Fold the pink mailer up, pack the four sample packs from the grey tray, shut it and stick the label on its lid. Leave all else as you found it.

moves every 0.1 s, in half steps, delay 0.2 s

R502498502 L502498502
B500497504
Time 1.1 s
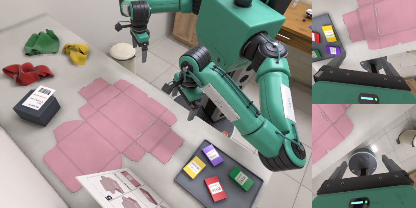C552 R491657447500600501458499591110e472638529 L535645360500600500457500590110e603630312

B500490516
B501480531
B502470545
B503462556
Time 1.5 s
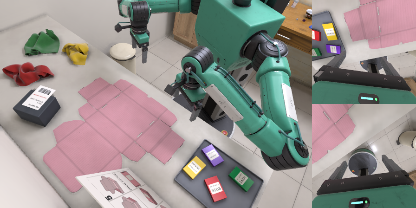C552 R491656445500600501453499588110e468638526 L539645360500600501453499588110e609630315

B503458564
B504455569
B504455569
B503457565
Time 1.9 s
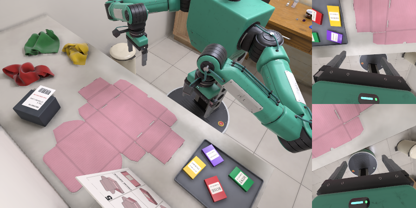C552 R488656438500600501437499578110e451638513 L552645364500600500437500578110e630630333

B503462558
B502469548
B501477535
B500487520
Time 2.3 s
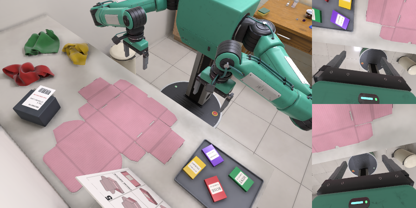C552 R487657431500600501424499565110e437638498 L563645369500600500424500565110e646630352

hold
hold
hold
hold
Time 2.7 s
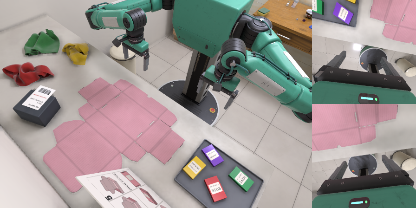C552 R488656429500600501422499563110e435638495 L566645370500600500422500562110e649630357

hold
hold
hold
hold
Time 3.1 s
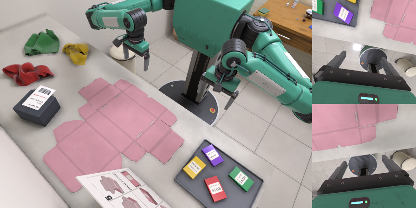C552 R488656429500600501422499563110e435638495 L566645370500600500422500562110e649630357

L498498502
L494500501499502504500
L486502500499504508500
L478504497497504510500
L469506493496506514500e494502499
L459506490495510518500e496500499
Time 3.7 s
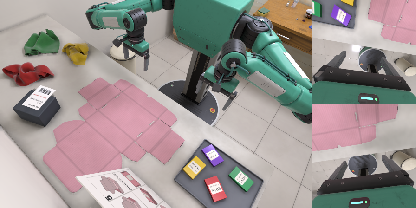C552 R488656429500600501422499563110e435638495 L562646370495600499423497564110e648631357

L453506487493512521500e498504500
L445506486493514523500e492506499
L438506483490516527500e494508499
L432502480485518530500e496508499
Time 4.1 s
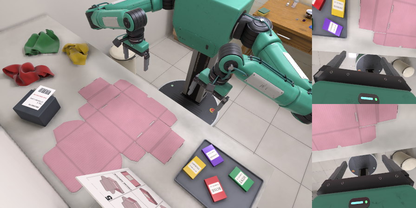C552 R488657429500600501422499563110e435638495 L552648366480598496430489571110e647631356

L429498477481520534500e492510501
L423494472477524535500e496512499
L420490470472526536500e496510499
L419482472468528538500e496510499
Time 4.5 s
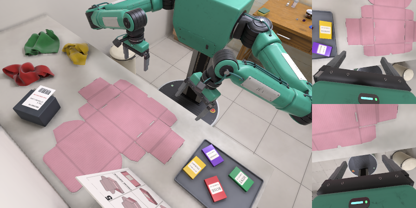C552 R488656429500600501422499563110e435638495 L536648361456589489446484583110e646633356

L419476474462530539500e492514501
L421470474456532540500e492514501
L422464478452534539500e492516501
L427456487448534539500e490516501
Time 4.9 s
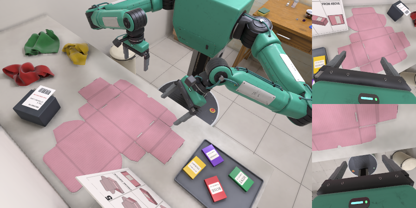C552 R488656429500600501422499563110e435638495 L518643354430568480470497595110e645635356

L432452496442534540500e492516501
L441450505435536541500e496514501
L447446516429536540500e494514501
L455442528423536539500e490512501
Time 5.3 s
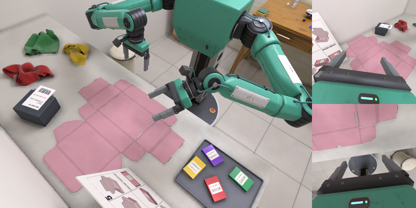C552 R488657429500600501422499563110e435638495 L503634352409535479492534594110e643637356

L463440545416536538500e488506498
L470440564405536539500e482504497
L480438584393538541500
L489444603381538541500
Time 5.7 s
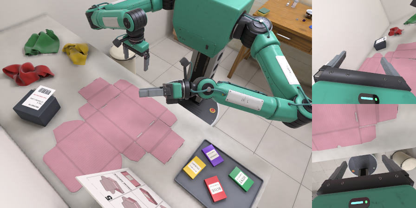C552 R488657429500600501422499563110e435638495 L494621361400498496496583556110e640639356

L497462617373538542500
L504482622371538542500
L513506617373538540500e471458492
L523528606377540538500e469452493
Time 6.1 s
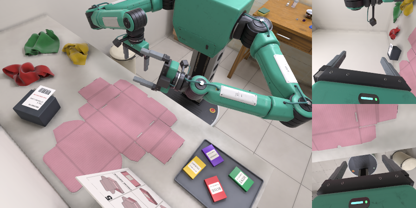C552 R488656429500600501422499563110e435638495 L493613386409483537470590469110e635634355

L529548593381544537500e475454494
L534568572386546534500e474454496
L537580550390550530500e476452496
L541586526397552525500e472452500
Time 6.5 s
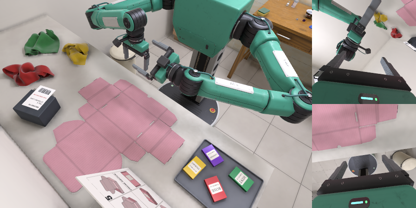C552 R488657429500600501422499563110e435638495 L499623406429510569434523429110e630623353

L542586504404552520500e478452501
L543584482409552515500e482458501
L543576466416552510500e479458503
L544568452425550503500e483460504
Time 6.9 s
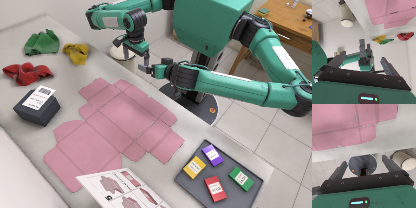C552 R488656429500600501422499563110e435638495 L508643407452554569412466466110e626613354

L541556441429548500500e481460505
L540542435436544495500
L536530435445538492500
L534520434451536491500
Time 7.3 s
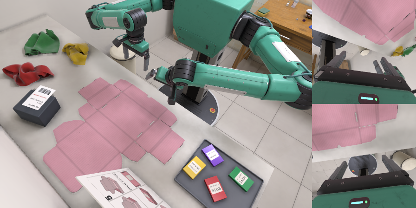C552 R488657429500600501422499563110e435638495 L517656394473586545410461521110e623605355

L529514440457530490500
L524506447463524490500
L523502455471522490500
L520498462477518491500
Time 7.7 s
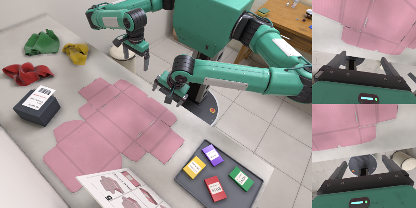C552 R488656429500600501422499563110e435638495 L523660380488598518417480552110e622599356

L514498472483512493500
L509496483488506496500
L505496493492504497500
hold
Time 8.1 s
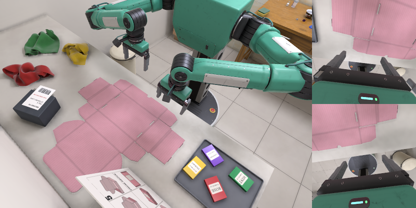C552 R488656429500600501422499563110e435638495 L526660373494600506422492562110e622597356

L500498502500500500500
hold
hold
hold
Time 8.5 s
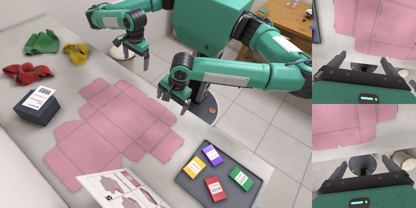C552 R488656429500600501422499563110e435638495 L526659373495600505423493563110e621597356

hold
L501498504
L503498505
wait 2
R492496473501534494482e494458499 L500496502500500500482
R482492441502568488500e490420499
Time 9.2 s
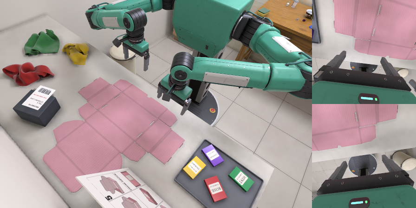C552 R488656429500600501422499563110e435638495 L527659373495600505422493563110e622597356

R478490430500578486500e495412495
R476490430500580486500e502440488
R476490432500580486500e507478483
R480492432498580486500
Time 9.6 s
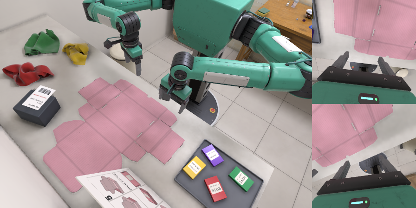C552 R484656417508600500460503592092e434622493 L526659373495600505422493563092e621597356

R481496437500580486500
R481500439500578488500
R474506427499568490500
R470514415499558490500
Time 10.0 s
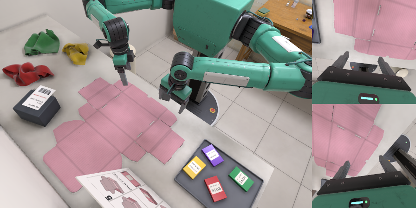C552 R479655402517598494520503598092e436622489 L526659373495600505422493563092e621596356

R473520421499548492500
R479520440499538494500
R489512468498520498500
R497502493498506500500
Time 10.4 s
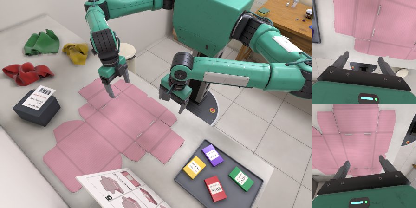C552 R473658385519597487558500581092e441624480 L526659373495600505422493563092e621596356

hold
hold
hold
hold
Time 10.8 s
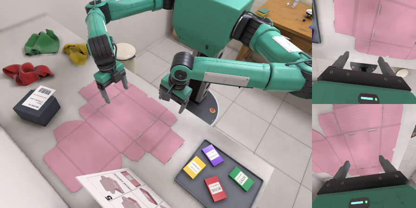C552 R471660382519597485563500578092e441624480 L526659373495600505422493563092e621596356

R502498502
R504496503
hold
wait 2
R500524502 L502534500
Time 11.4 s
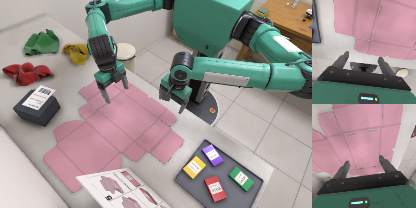C552 R472659382519597485563500578092e441624480 L526659373495600505422493563092e621596356

R502550502500502500500 L502568498
R502564502 L502584498e491536493
R502560502 L502578498
R501558504500502500500 L502556500
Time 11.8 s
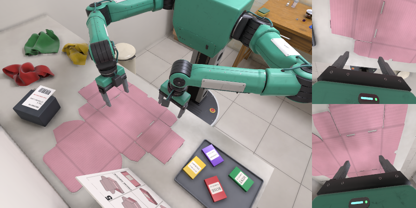C552 R472669382519597485563500577092e441629480 L527672373495600505422493563092e621602355

R502554502 L502536502
R500542502 L499524504
R500528502 L500520502
R502522502
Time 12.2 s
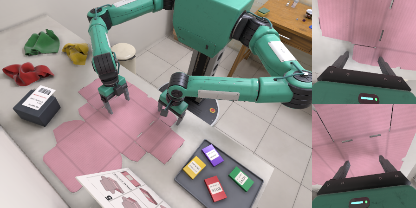C552 R472680383519597485564500577092e441635481 L527682373495600505423493563092e620607354

R502520500 L502508502
R500510500
R500510500
hold
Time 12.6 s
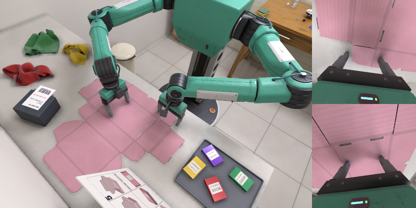C552 R472683383519597485564500577092e441636482 L527682373495600503423494563092e619607354

hold
R500514500 L497502508
R500518500 L490500513
L485498516
L486498514
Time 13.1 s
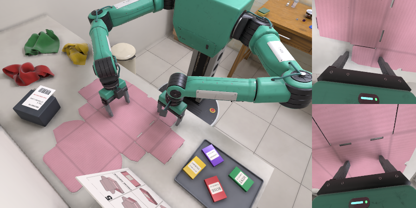C552 R472683383519597485564500577092e441636482 L526682374495600504422494563092e618607355

L491492509
L491484509
L491472509
L486462510
